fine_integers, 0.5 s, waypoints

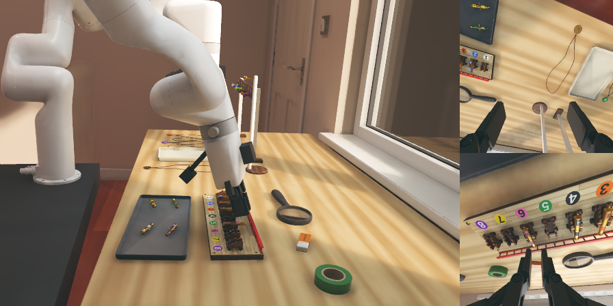R 493 -82 73, 30 -12 -95, 39 92 0, 15. L 467 274 211, 0 0 -100, -21 98 0, 89. Camera 293 -813 392, 22 94 -27, 98 -21 5
49348,-8219,7317,5644,27581,-875,1500,46696,27419,21088,3333,-31219,-10,8897

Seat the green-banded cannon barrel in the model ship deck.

42336,51,7326,13390,25428,-1984,1500,46695,27446,21085,3332,-31224,-9,8900
